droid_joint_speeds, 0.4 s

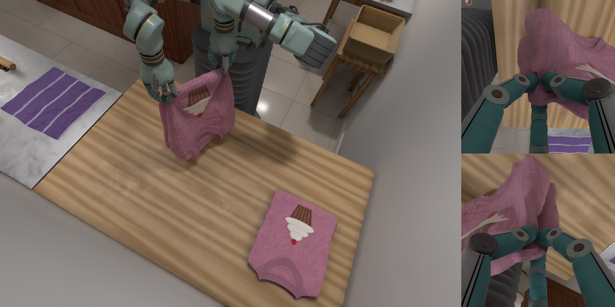R joints 119 -4 -109 42 -94 118 -90, 588 17 384, 2 5 -100, 6 -100 -5, 4, tips 0 -10 146, 3 4 148, -13 8 145. L joints 118 30 -80 113 -109 132 74, 378 118 383, 3 6 -100, 83 56 6, 5, tips 0 12 146, 3 -4 148, -14 -6 145. Torso joints 370. Base. Camera 963 391 1003, -43 -15 -89, -45 89 7

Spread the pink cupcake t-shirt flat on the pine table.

[0.01, 0.07, 0.05, 0.12, 0.01, -0.07, 0.28, 0.84, 0.000, 0.000, 0.000, 0.000, 0.000, 0.000, 0.000, 0.000, 0.000, 0.06, 0.08, -0.09, -0.01, -0.02, -0.02, -0.30, 0.86, 0.000, 0.000, 0.000, 0.000, 0.000, 0.000, 0.000, 0.000, 0.000, 0.000, 0.000, 0.000, 0.000]
